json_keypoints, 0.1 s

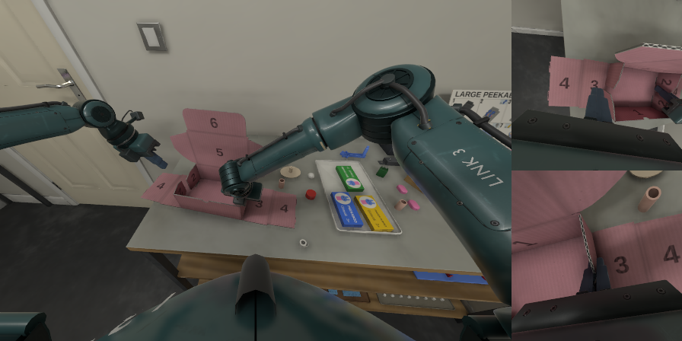R 477 28 23, 45 -10 -89, -23 -97 0, 2. L 531 304 120, 22 -31 -92, -30 -92 24, 0. Base. Head 0 43. Camera 111 0 485, 73 0 -68, 0 -100 0
{"right": {"points": [423.5, 39.8, 129.3, 479.9, 38.4, 22.8, 474.7, 16.6, 22.7]}, "left": {"points": [504.3, 341.5, 231.0, 527.7, 294.6, 122.6, 533.8, 313.0, 117.8]}, "base": [0.0, 0.0, 0.000], "head": [-0.001, 0.751]}

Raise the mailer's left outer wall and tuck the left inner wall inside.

{"right": {"points": [424.1, 40.6, 123.4, 480.9, 36.9, 17.3, 476.2, 17.4, 17.3]}, "left": {"points": [532.8, 379.4, 228.0, 544.9, 324.6, 121.5, 550.8, 342.7, 114.8]}, "base": [-0.1, -0.1, 0.000], "head": [0.002, 0.751]}
